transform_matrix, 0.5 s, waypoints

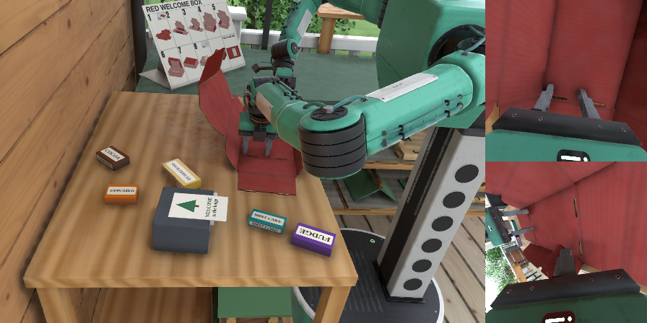R 403 -154 44, 5 71 -70, -2 -70 -71, 0. L 481 60 17, -1 -26 -97, -100 3 0, 50. Base. Camera 571 1011 605, -5 -83 -55, -100 0 8
right matrix: 0.999 -0.025 0.046 0.403 -0.050 -0.702 0.711 -0.154 0.015 -0.712 -0.702 0.044; gripper: 0.000
left matrix: -0.034 -0.999 -0.007 0.481 -0.966 0.035 -0.257 0.060 0.257 -0.002 -0.966 0.017; gripper: 0.050
base: 0.000 0.000 0.000

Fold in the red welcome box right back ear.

right matrix: 0.999 -0.025 0.045 0.427 -0.050 -0.707 0.706 -0.232 0.014 -0.707 -0.707 0.042
left matrix: -0.040 -0.999 -0.006 0.481 -0.966 0.041 -0.255 0.061 0.255 -0.004 -0.967 0.003
